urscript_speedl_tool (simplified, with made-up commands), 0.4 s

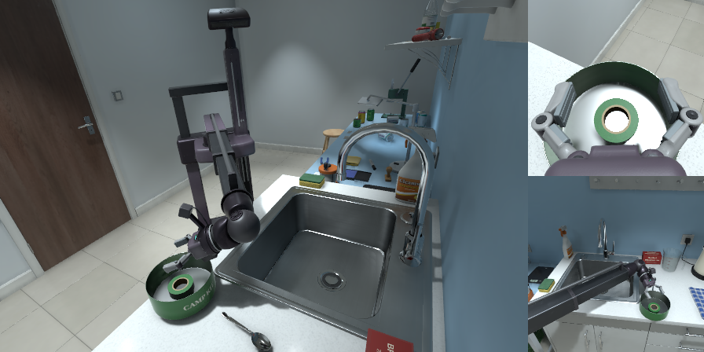R -256 414 472, -93 36 -1, -1 -1 100, 70. Camera 525, -4 43 90, 100 8 0

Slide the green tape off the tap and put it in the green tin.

speedl(in_tool([0.066, 0.056, -0.020, 0.00, 0.38, 0.01]), a=5)
rq_move(0)
